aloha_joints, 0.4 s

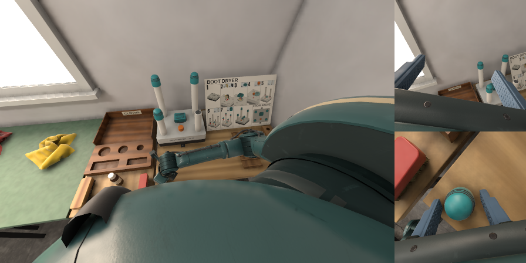R joints 34 25 -77 101 27 -73 -137, 375 -32 797, 26 15 -95, 51 -86 0, 62. L joints 69 39 -12 133 -115 88 10, 423 144 1417, 80 -57 -18, -59 -71 -38, 110. Torso joints 493. Base. Head -32 50. Camera 95 -40 1416, 54 -33 -77, -52 -85 0
[1.207, 0.674, -0.211, 2.322, -2.005, 1.532, 0.166, 1.00, 0.594, 0.441, -1.344, 1.768, 0.467, -1.275, -2.384, 0.57, 0.493, 0.000, 0.000, 0.000, -0.552, 0.880]

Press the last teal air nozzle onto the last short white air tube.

[1.207, 0.674, -0.211, 2.322, -2.005, 1.532, 0.166, 1.00, 0.596, 0.443, -1.345, 1.770, 0.470, -1.271, -2.392, 0.30, 0.493, 0.000, 0.000, 0.000, -0.552, 0.880]
